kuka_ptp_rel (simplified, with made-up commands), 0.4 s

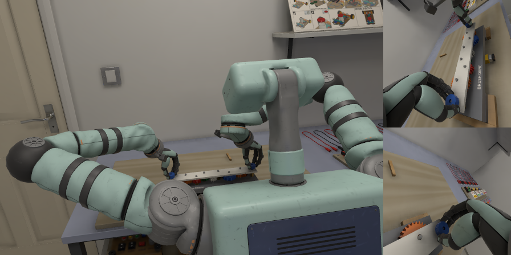R joints 136 39 -100 109 -122 125 -68, 470 -67 923, 0 0 -100, 41 -91 0, 16, tips 8 25 104, 21 54 105, 6 54 105. L joints 134 99 -112 131 110 -48 27, 474 219 923, 1 0 -100, -74 67 -1, 17, tips 14 -24 104, 20 -53 105, 5 -54 104. Torso joints 124. Base. Camera -299 228 1382, 93 -11 -36, -14 -99 -6

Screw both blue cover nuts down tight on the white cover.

R: PTP_REL {A1 0.02, A2 -0.03, A3 -0.03, A4 -0.10, A5 0.01, A6 -0.01, A7 -0.08}
R: GRIP(1.4)
R: SET_thumb({thumb_x 2.5, thumb_y 0.2, thumb_z -0.3})
L: GRIP(2.5)
L: SET_thumb({thumb_x -0.8, thumb_y -1.0, thumb_z -0.6})
